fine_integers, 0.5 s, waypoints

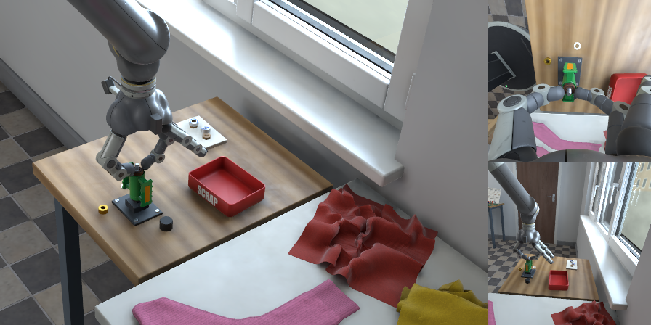R 513 -117 96, 0 0 -100, 90 -44 0, 16, tips 0 -21 158, 30 125 157, 0 18 160, -30 125 157. Base. Camera -487 -713 1007, 74 29 -60, 42 -91 8
51295,-11733,9622,-26603,-16656,-16,1650,0,-2134,15793,3034,12458,15712,0,1845,16027,-3034,12471,15697,0,0,0

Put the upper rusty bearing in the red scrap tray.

51301,-11732,9664,-26604,-16656,-17,0,0,-1781,15525,3034,11908,16162,0,1079,15648,-3034,11920,16148,3,-1,-1
